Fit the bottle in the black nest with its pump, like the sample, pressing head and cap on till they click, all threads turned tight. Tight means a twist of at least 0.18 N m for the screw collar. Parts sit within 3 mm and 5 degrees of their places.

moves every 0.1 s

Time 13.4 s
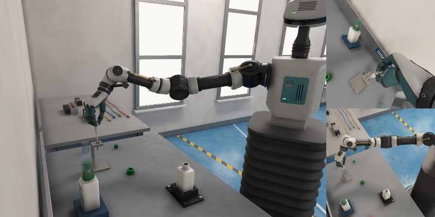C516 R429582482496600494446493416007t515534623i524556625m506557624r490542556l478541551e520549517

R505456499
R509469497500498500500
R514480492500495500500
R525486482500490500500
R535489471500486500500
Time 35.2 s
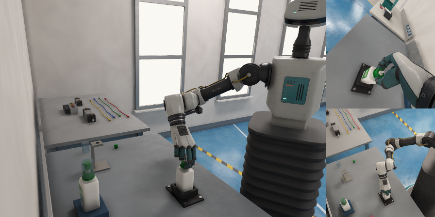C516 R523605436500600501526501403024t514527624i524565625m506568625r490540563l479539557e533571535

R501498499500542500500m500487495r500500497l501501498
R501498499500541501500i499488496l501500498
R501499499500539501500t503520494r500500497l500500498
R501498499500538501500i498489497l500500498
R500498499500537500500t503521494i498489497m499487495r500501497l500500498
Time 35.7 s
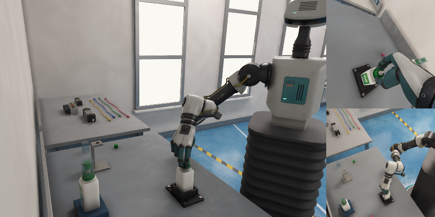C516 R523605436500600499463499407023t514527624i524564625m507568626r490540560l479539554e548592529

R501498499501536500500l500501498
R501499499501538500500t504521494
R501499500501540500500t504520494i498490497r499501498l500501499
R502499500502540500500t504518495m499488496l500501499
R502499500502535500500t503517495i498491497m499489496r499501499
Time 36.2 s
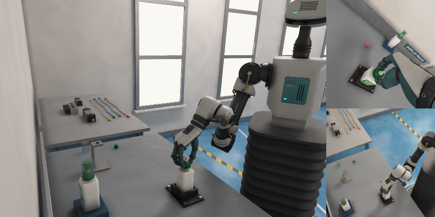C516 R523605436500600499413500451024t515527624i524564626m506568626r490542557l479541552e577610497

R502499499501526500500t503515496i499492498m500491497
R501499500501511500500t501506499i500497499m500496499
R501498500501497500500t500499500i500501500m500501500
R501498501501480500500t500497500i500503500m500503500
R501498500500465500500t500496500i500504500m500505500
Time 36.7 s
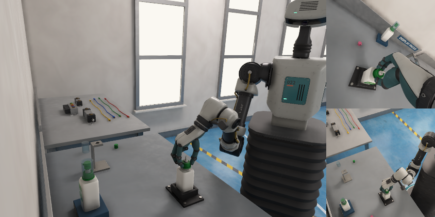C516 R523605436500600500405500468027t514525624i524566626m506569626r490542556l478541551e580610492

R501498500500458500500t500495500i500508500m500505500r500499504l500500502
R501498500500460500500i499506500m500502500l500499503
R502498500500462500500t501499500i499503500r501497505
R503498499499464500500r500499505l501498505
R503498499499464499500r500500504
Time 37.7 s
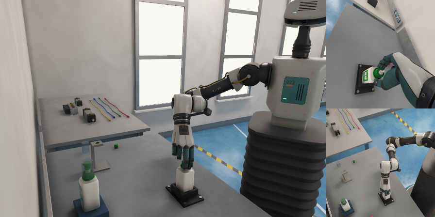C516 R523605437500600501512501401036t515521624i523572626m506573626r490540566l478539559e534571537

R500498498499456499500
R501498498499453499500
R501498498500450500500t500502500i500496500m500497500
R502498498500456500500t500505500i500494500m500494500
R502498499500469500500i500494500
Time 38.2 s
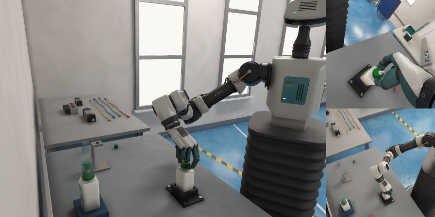C516 R523605436500600500580500440031t515523624i523569626m506570626r490540566l478539559e535582515

R501498500500482500500t500504500i500496500m500495500
R501498501t500503499i500498499m500498499
Rt500511497i499494498m500495498r500500498l501500499
Rt501520494i499490497m500492496r500500497l501500497
Rt501522494i499489497m500490496
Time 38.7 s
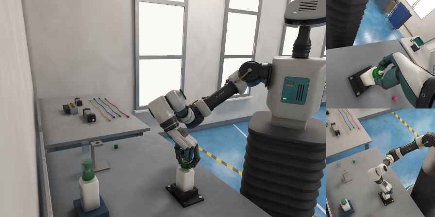C516 R523605436500600500588499453025t516526624i523566625m506567625r490540565l479539559e536584509

R501498500500503500500t501516496i499492498m500491497r500500497
R501499500500509501500t501515496r500500497l501500498
R501499501500520501500l501501498
R501500501501537500500r500500497l500500498
R501500501501549500500t502518495i499491497m499489496l500500498
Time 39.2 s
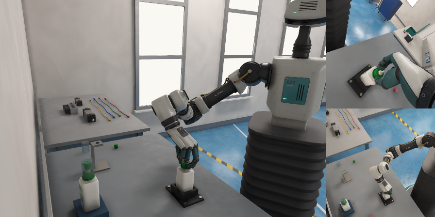C516 R523605436500600500577500436025t515526624i523565625m506567625r490540561l479540555e535580519

R501500501500551501500t503521494i499490497r500501497l500500498
R502499501500547501500t503522493i499489497m499488495l500501498
R502499500500544500500r500501498
R502500499500542500500r500501498l500501499
R502499499500541500500
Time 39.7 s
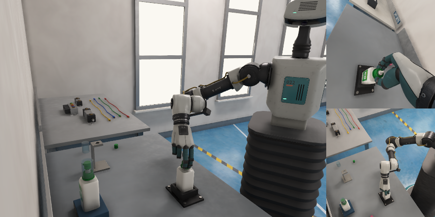C516 R523605436500600500499500400024t515527624i524565625m506567625r490541557l479541552e535573537

R502499500500541500500
R501499500500539501500t504521494r499501499l500501499
R501499499501537501500
R501498499501536500500
R501498499501538500500t504522493m500492497r500501500
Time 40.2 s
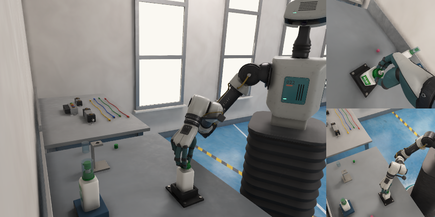C516 R523605436500600499437499422023t515527624i524565625m505565624r490542556l478542551e559602518

R502499499501541500500
R503499499501543500500
R503498499501537500500
R502498499501528500500t503519494
Rt502509498i499495499m500496499
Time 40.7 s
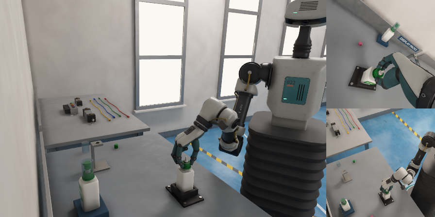C516 R523605436500600499404500471023t515527624i524565625m505565625r490543556l478542551e582610490

R502498500501499500500t500499500i500501500m500501500
R502498500501482500500t500497500i500503500m500502500
R501499500500466500500t500496500i500504500m500504500
R500499500500459500500t500495500i500506500m500506500r500499502l500499501
R501498501500460500500t500497500r500499504l501498505
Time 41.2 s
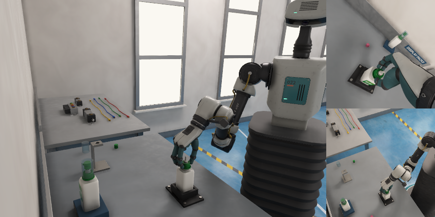C516 R523605436500600500418500443032t515523624i524570626m505569625r490543556l478542551e572609503

R502498500500462500500m501503500l500498504
R503498499499464500500r500498506l500500505
R503498499499465499500i499500500r500499505l500499504
R503498499500465499500r500499505l501499504
R503499499500463499500r500500502
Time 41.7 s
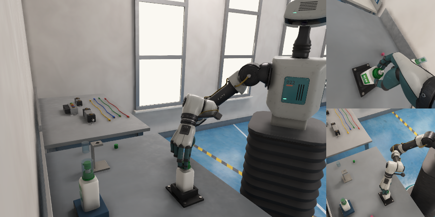C516 R523605436499600501469501405036t515521624i524573626m506572625r490540564l478539558e543586533

R502499498499460499500r500500502
R501498498499457499500l500500501
R499498498499456499500
R500498498500455499500
R501498498500452499500
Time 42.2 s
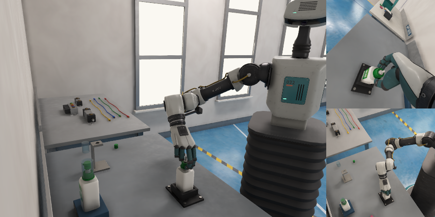C516 R523605436500600501541501409037t515521624i523573626m506572625r490540566l478539560e533574531

R501498498499449500500t500502501i500497500m500499501
R502498499499456500500t500504501i500494500m500496501
R502498499500468500500t500505500
R501499500501488500500t500506500i500495500m500494500
R501499501501507500500t501505499i500498499m500497499
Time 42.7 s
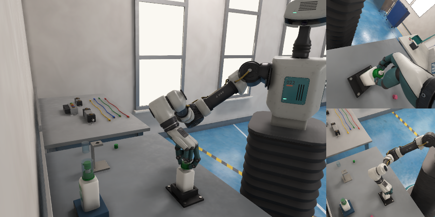C516 R523605436501600500586499450027t515525625i524567626m506568626r490540566l478539560e536583510

R501500502500528501500t501512497i499494498m500495498r500500498l501501498
R500500502500544501500t502520494i499491497m499491496r500500497
R501499501500551500500t502523492i499489497m499489495l501500497
R501498500500549500500t503522493m499487495r500500497l501500497
R502498499500546500500r500500497
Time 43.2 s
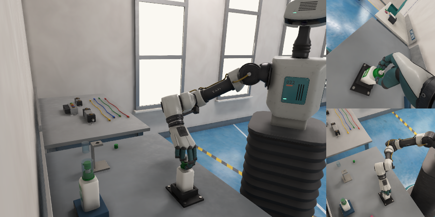C516 R523606436500600501535500406024t514528624i524566625m506569626r490540563l479539557e533573533

R502498498500543501500t503520494r500500497l500500498
R502498498500542501500r500500497l500500498
R501498499499541501500
R501498499500539501500t503521493r500501497l500501498
R501498499500538501500
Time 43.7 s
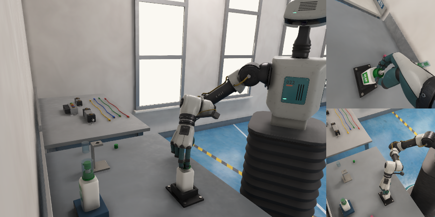C516 R523606436500600500465500406024t514528624i524565625m505568626r490540559l479540553e545588532

R501498499500537500500
R501498499501537500500i498490497r499501498l500501498
R501498499501539500500
R502498499501541500500
R502498499501539500500t504521493r500502499
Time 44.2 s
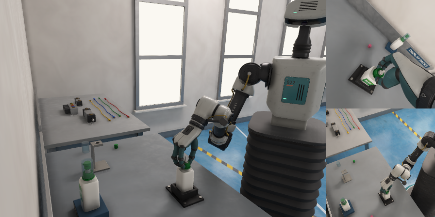C516 R523606436500600499414500450024t514528624i524565625m505568626r490542556l478541551e574610501

R502498499502532500500
R502498500502521500500t502514496i499493498m501492497r500501500
R502498500501506500500t500503499i500498499m500498499r500499500
R501498500500491500500t500499500i500502500m500502500
R501499500500473500500t500497500i500503500m499504500
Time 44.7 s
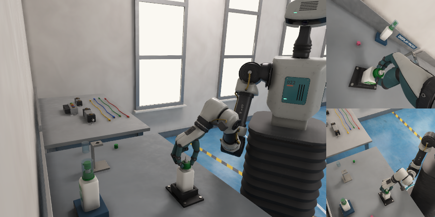C516 R523605436500600500404500474026t514527624i525567625m505568625r490542556l478541551e582610490

R501499500500461500500t500496500i500504500m500505500
R501498500500457500500t500496500i500503500m500503500
R501497500500460500500
R502498500500462500500
R503498499499463500500t500499500r500498502l500499501
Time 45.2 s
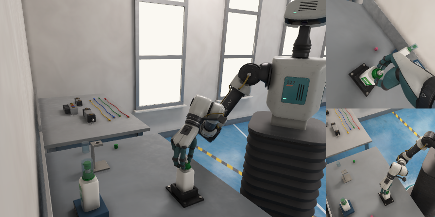C516 R522605436499600501441500419034t514522624i524571625m505573625r490542556l478541551e557601519

R504499499499463499500t501499500i499501500r500499504l501498505
R503498499499462499500m501500500r500499508l500499504
R502498498500460499500l500499503
R501498498500458499500l500500502
R501498497499456499500r500500502
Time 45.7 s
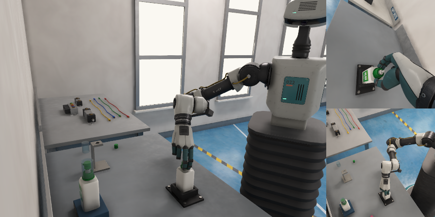C516 R523606437499600501506501400035t515522624i523572625m506573625r490540564l478539556e535573537

R500498498499454499500r500500502l501500502
R501498498499452499500
R501498499500450500500l500500502
R502498499500453500500t500504501i500496501m500495500l500500502
R502498499500464500500l500500502
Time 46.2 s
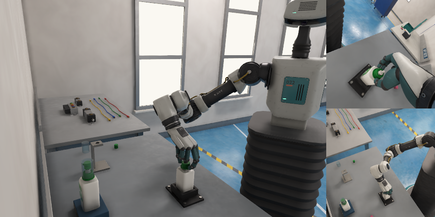C516 R523605436500600500577500437034t515522624i523571625m506572625r490540566l478539558e535582517

R501498499500478500500t500504500i500495500m500495500
Ri500498500m500499500
R501498501t500508498i500495499m500496499
R501499501500500500500t501516496i499491498m500493497r500500497l501500497
Rt502523493i499488496m500489496
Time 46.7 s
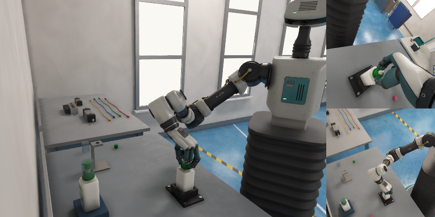C516 R523605436500600500588500453024t515527624i524566626m506567625r490540565l479539559e536584509

Rr500500497
R502498500501501500500t502522493i498488496m499490496r500500497l501500498
R502499500500507500500l500500498
R501499500500516501500i498489497r500500497l500500498
R500499501500532501500r500500497l500500498
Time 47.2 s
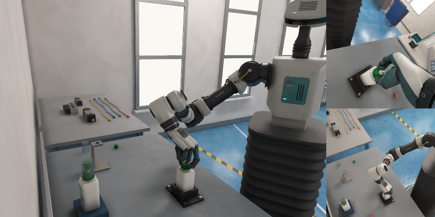C516 R523606436500600500583500444022t515528624i524565625m506566624r490540561l479539555e536583513

R501500501500546500500
R501499501500552500500r500501497l500501498
R502499500500549500500
R502499499499546500500
R502499499499544500500i498488496m500491497r499501499l500501499
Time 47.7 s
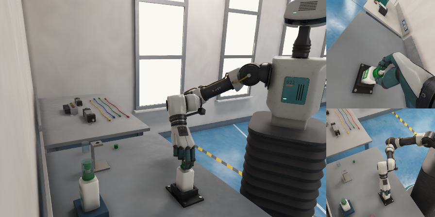C516 R523606436500600501524501403022t515528624i524565625m506566624r490541557l479540552e534572536

R502499499500541501500
R501499499500540501500
R501499499500539500500r500501499l500501499
R500498499500538500500
R501499499501537500500
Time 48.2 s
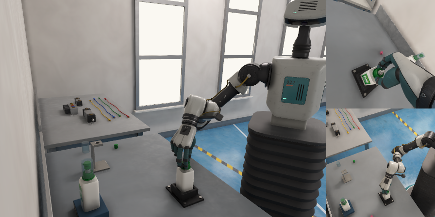C516 R523606436500600499454499411022t514528624i524565625m506566625r490542556l478542551e552596526

R501499499501538500500
R502499499501540500500
R502499499502542500500
R503499499502537500500
R503499499502529500500t505521494i498489497r500501500
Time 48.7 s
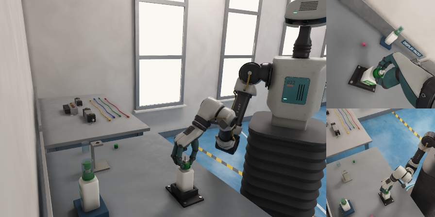C516 R523606436500600499406500466022t514528624i524565625m506566625r490542556l478542551e580610493

Rt502510498i499495499m500495499
R501499500501500500500t499500500i500501500m500501500r500499500
R501499500500484500500t499498500i500502500m500503500r500499500
R501498500500469500500t499496500i500504500m500505500
R501498500500459500500t500495500i500505500m500506500r500499502l500499502
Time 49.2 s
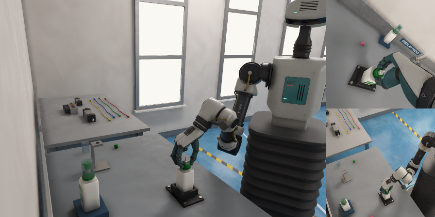C516 R523606436500600500409500459028t514525624i524568625m506569625r490542556l478542551e578610496

R501498500500457500500t501495500r500499503l500499503
R502498500500460500500t501497500m501502500r500499507l501498506
R503498499500462499500t501499500i500501500r500499506l501499504
R504498499500462499500l500500502
R503499499499462499500r500500502l500500502
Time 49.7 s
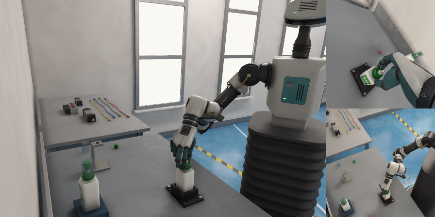C516 R523606436499600501457501410036t515521624i524572625m507573625r490540563l478540556e549593528

R503499498499462499500r500500502
R502498498499462499500r500500502
R501498498499460499500r500500502l500500501
R500498498500458499500
R500498498500455499500
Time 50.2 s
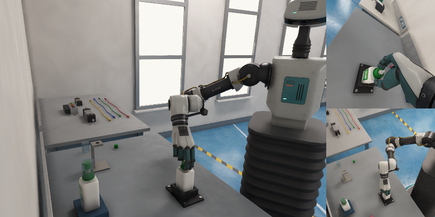C516 R523606437499600501524501403036t515521624i524572625m507573625r490540566l478540558e533572535

R501498498499451499500l501499501
R501498498499450499500t500505500i500495500m500496500
R502498499499459500500
R502498499500472500500t500505500i500495500m500496500
R501499500501492501500t500504500i500496500m500496500
